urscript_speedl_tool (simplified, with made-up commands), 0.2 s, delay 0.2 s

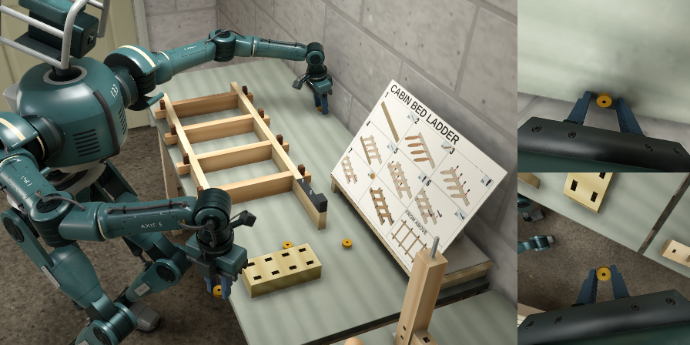R -79 831 714, 0 100 0, 86 0 -51, 23. L 219 948 1629, 18 98 7, -35 -1 94, 45. Base. Camera 964, 0 60 80, 100 0 0

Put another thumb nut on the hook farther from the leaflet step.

right: speedl(in_tool([0.000, 0.000, 0.000, 0.00, 0.00, 0.00]), a=5)
right: rq_move(252)
left: speedl(in_tool([0.001, 0.000, 0.001, 0.00, 0.00, 0.00]), a=5)
left: rq_move(243)
set_base([0.000, 0.000, 0.00])
